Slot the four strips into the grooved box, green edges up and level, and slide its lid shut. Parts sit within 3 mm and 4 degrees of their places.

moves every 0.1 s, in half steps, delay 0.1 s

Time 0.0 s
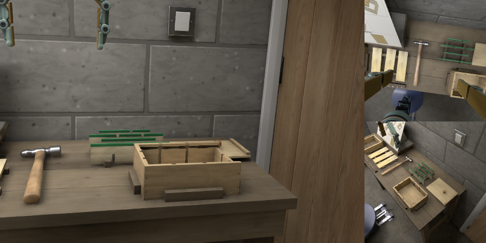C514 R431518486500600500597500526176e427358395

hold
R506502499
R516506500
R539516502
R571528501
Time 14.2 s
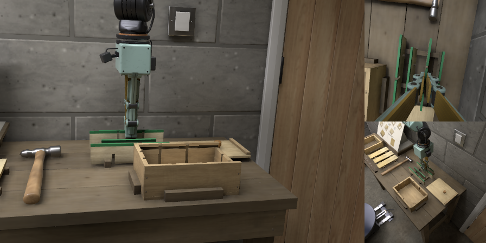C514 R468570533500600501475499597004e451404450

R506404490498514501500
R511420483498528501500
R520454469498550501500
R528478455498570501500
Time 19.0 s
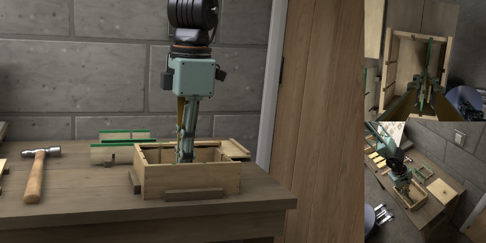C514 R506578477500600499526499403010e479390426

hold
hold
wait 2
R500486500
R498470501
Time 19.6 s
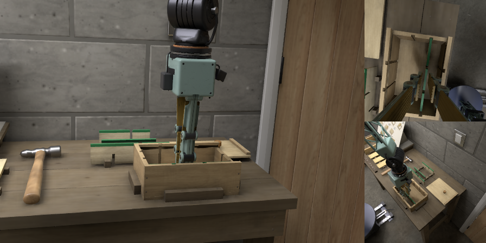C514 R506577477500600499526499403019e478389426

R497444504
R492432511
R473444539
R454472570
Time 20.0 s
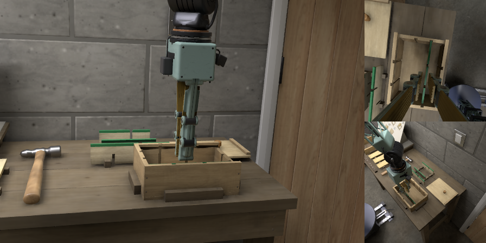C514 R504565478500600500526500403019e473382421

R436494597
R429500608
R424502613
R422504614
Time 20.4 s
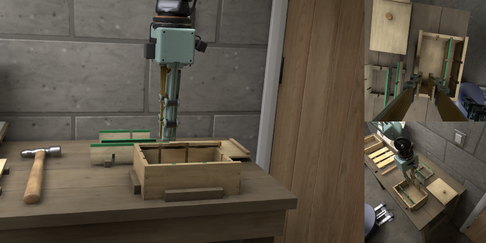C514 R491563498501600498526498403019e463388432

R422502614
R423502616
R424502613505502502500
R425504610
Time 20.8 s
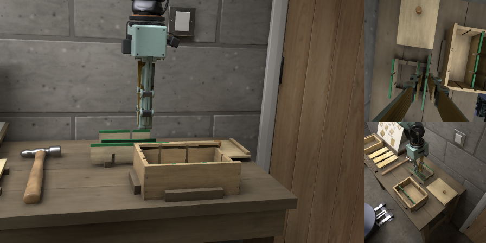C514 R475563522501600498525497403019e452397444

R434516597
R448530580
R469536548
R486530521
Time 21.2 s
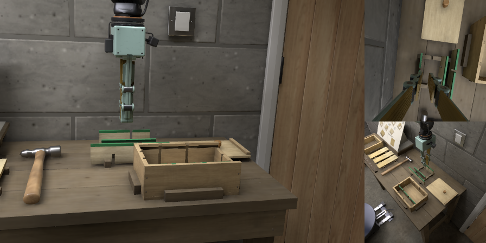C514 R462567541501600498525497403019e446408454

R497518504
hold
hold
hold
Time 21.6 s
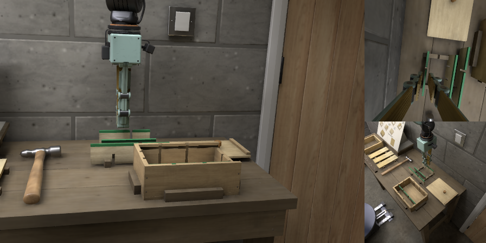C514 R461570542500600499525499403019e446408454

R503506501
R503514501500498500500
R501530502
R500538500
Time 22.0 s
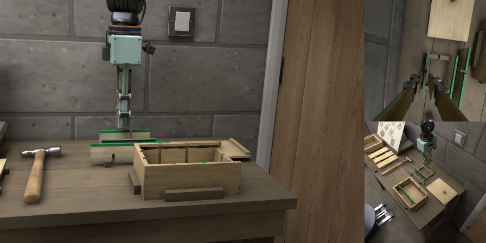C514 R462572542500600500526500403019e447410456

R500534500
R500520500
R500508500
hold
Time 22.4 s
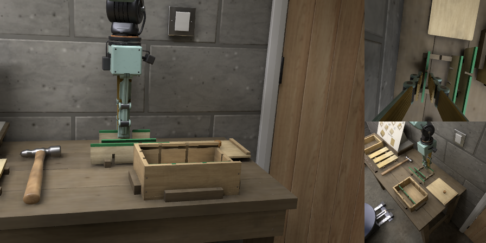C514 R461578542500600500526499403019e447413457

hold
hold
R500500500500500500481
hold
hold
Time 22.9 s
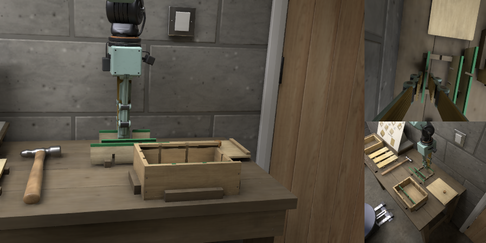C514 R462578542500600500526500403019e447413457

hold
hold
hold
hold
R500490500
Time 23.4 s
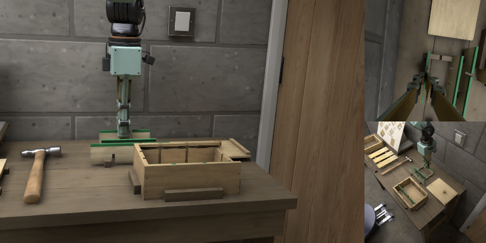C514 R462578542500600500526500403004e447413457

R500474500
R500442500
R501416497498498501500
R509404484498488501500
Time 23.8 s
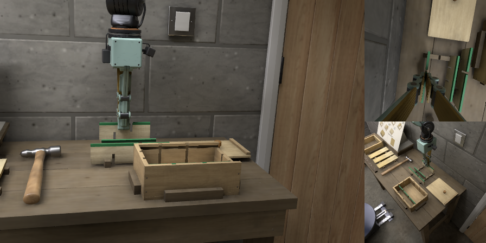C514 R462567542500600500526500403004e446406453

R520416465498476501500
R536448436498454501500
R549476413497436499500
R554496401497428499500
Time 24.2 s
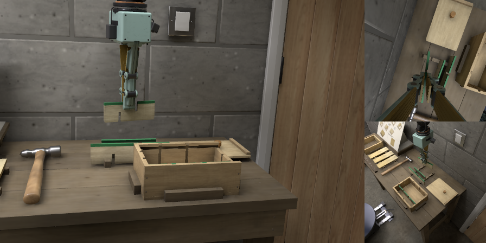C514 R468555530500600501555501416004e449394441

R555498398496428500500
R554500401496430500500
R555500403495430498500
R555500403496430497500
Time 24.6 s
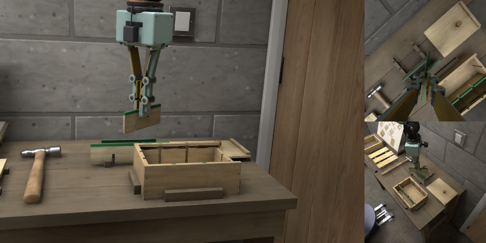C514 R480555509500600502590501456004e456385430

R553502404496432497500
R551506405496432497500
R551514405495432498500
R548516416495440498500
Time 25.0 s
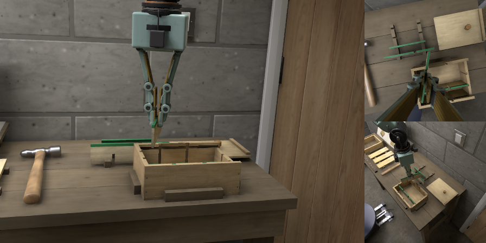C514 R491556488500600502600500505004e464379420

R532512442497460499500
R515506469496478497500
R504502491496492497500
hold
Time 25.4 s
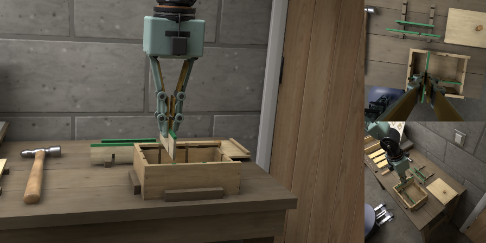C514 R496558480500600501597500526004e467377417

R500500500
hold
R500500500
R500502500
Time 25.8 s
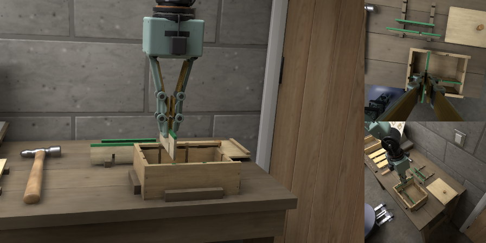C514 R496558480500600500597499525004e467378417

R500506500
R500512500
R500516500
R500518500
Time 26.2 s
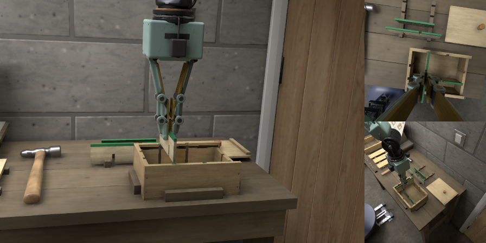C514 R496560480500600500597500525004e467379418

R500524500
R500532500
R500542500
R500546500
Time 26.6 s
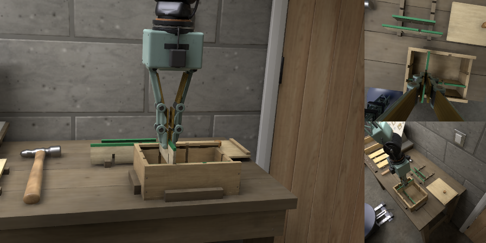C514 R496567480500600500597500525004e469383423

R500546500
R500542500
R500536500
R501524502
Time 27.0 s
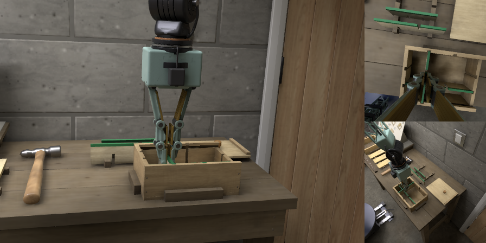C514 R496576480500600500597500525004e472388428

R500512500
R500504500
hold
hold
R500500500500500500513
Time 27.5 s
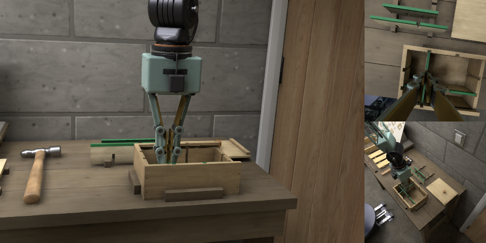C514 R496578480500600500597499525004e472389429

R500498500
hold
hold
hold
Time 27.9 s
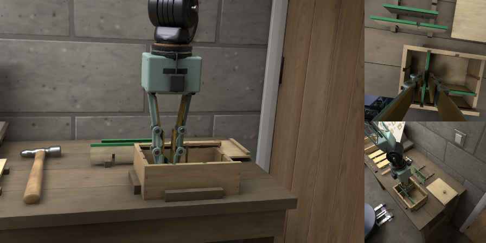C514 R496577480500600500597499525019e472389429

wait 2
R500488500
R500472500
R498448501500498500500
R496434505500492500500
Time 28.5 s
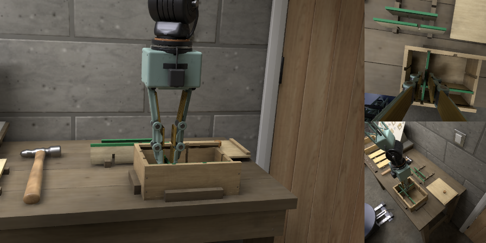C514 R496572480501600501597499526019e470385425

R484444517500474500500
R474470532498456501500
R463492545498438501500
R457498550498426501500
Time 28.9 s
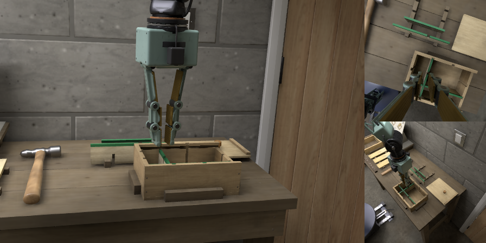C514 R489563488500600500581499559019e465382424

R451500553500422500500
R452502555500422500500
R453500552501422502500
R454500554503422501500
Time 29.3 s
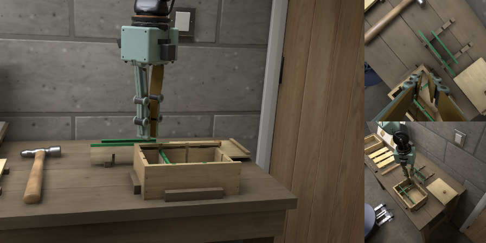C514 R480563498501600499541500591019e458385430

R454502554503424501500
R453504552501426502500
R461516546501434502500
R469528535501448502500
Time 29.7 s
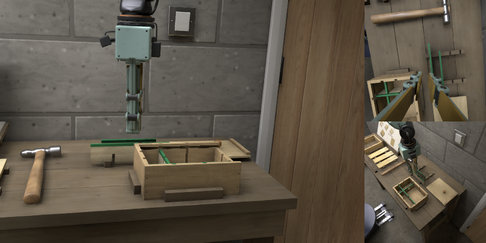C514 R470565509501600499483501599019e452389436

R482532521504470503500
R493528508504488503500
R500514500
R500506500
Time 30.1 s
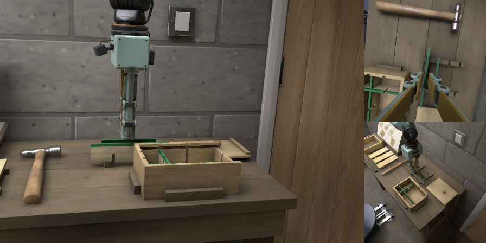C514 R469570511500600500474500597019e452393440

hold
hold
R500506500
R500514500
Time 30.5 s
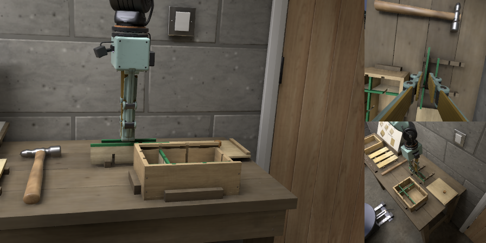C514 R468570511500600500474499597019e452393440

R500528500
R500538500
R500532500
R500520500
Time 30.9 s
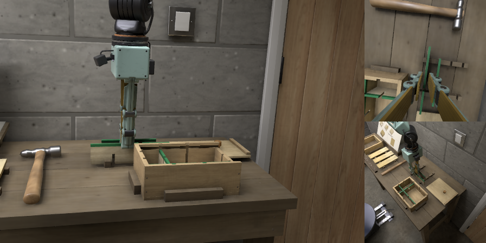C514 R468577511499600500474500597019e453397443

R500508500
hold
hold
hold
R500500500500500500481
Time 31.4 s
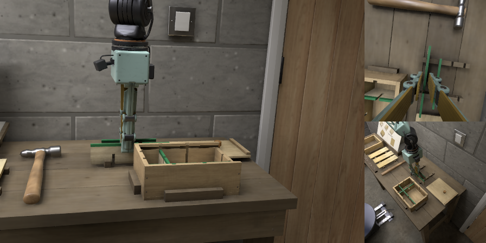C514 R468578511500600500474499597019e453398444

hold
hold
hold
hold
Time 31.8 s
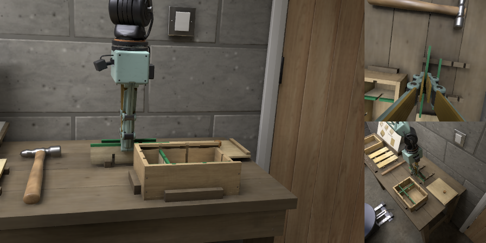C514 R468578511500600500474500597005e453398444

hold
R500494500
R500486500
R500464500
R500434500
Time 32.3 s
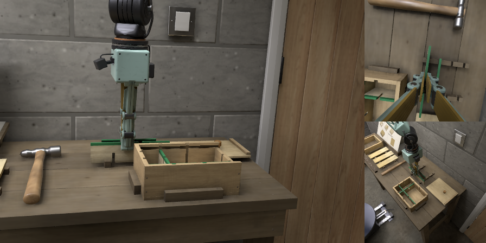C514 R468576511500600501474499597004e452395442

R506414494
R515410490
R537430476
R565458456
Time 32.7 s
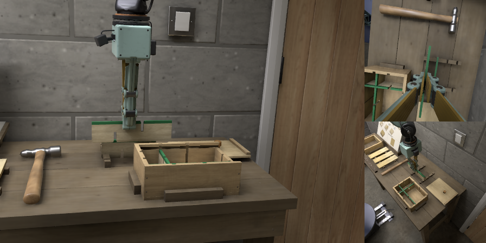C514 R472557509500600501474499597004e452385431

R589486441
R598502434
R598508432
R591516438
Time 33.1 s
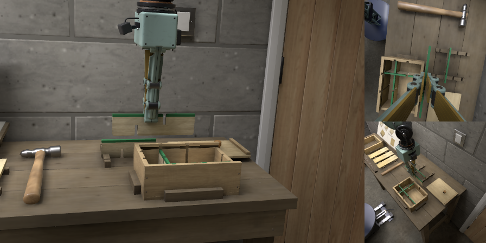C514 R489556497498600501474498597004e464382423

R573516450
R545510469
R519502485
hold
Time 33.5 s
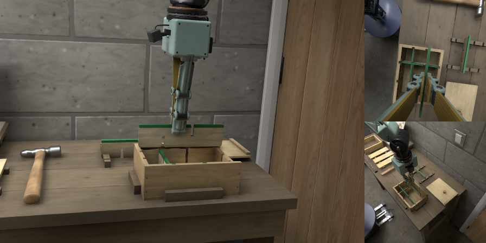C514 R502558488498600501475498597004e471382420

R500502500
hold
hold
R500502500
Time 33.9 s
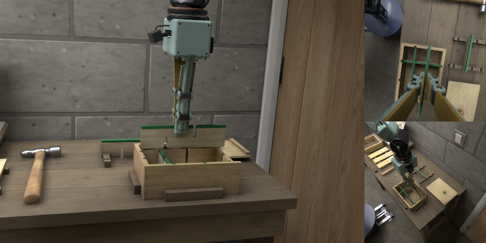C514 R502558488500600500474500597004e471382421

R500504500
R500510500
R500514500
R500518500
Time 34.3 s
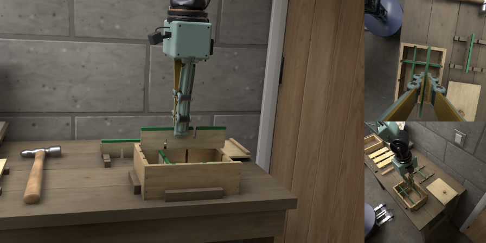C514 R502560488499600500474500597004e471383422

R500520500
R500528500
R500538500
R500546500
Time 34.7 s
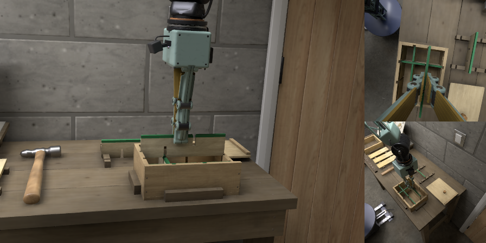C514 R502566488499600500474500597004e473386425

R500548500
R500544500
R500540500
R500528500
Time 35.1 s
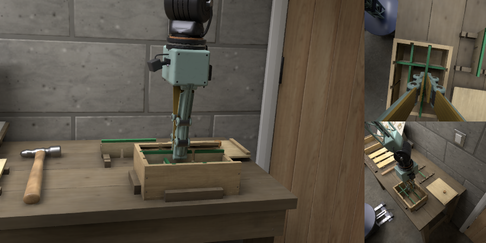C514 R503576488499600500474500597004e475392431

R500514500
R500504500
hold
hold
R500502500500500500513
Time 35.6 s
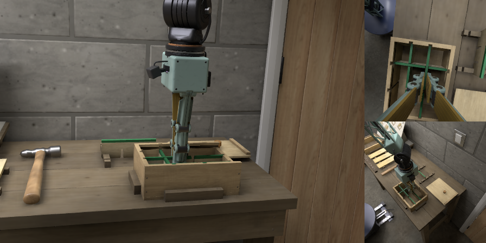C514 R502577488500600500474500597004e476393431

R500500500
hold
hold
hold
hold
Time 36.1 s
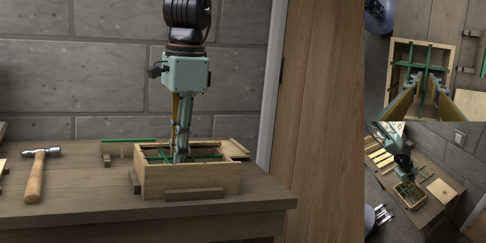C514 R502578488500600500474499597019e476393431

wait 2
R500488500500500500520
R500472500
R498446501
R493432508
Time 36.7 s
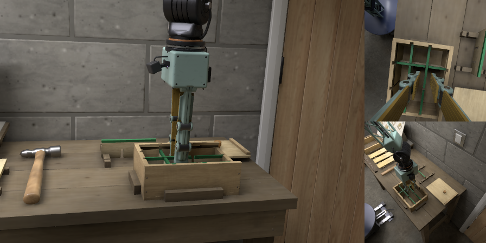C514 R502570488500600501474499597039e474389428

R471442531
R449470557
R424492579
R414500589
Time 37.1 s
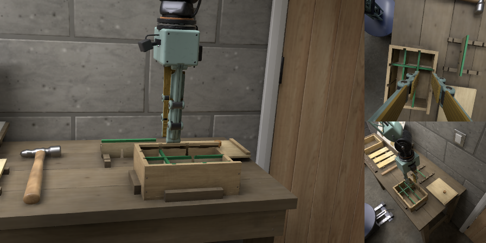C514 R493563499500600500474500597039e466387429

R409502596
R410504595
R422516583
R437528565
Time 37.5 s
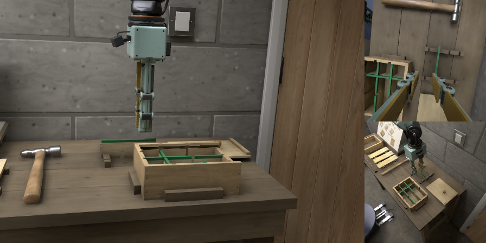C514 R475564518501600499475501597039e454394440

R463534540
R484528517
R496516502
hold
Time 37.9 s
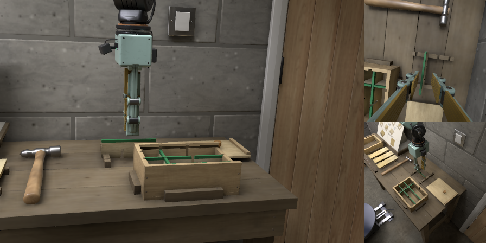C514 R470570523500600499474501597039e452399445

hold
hold
R502506499
R502514499
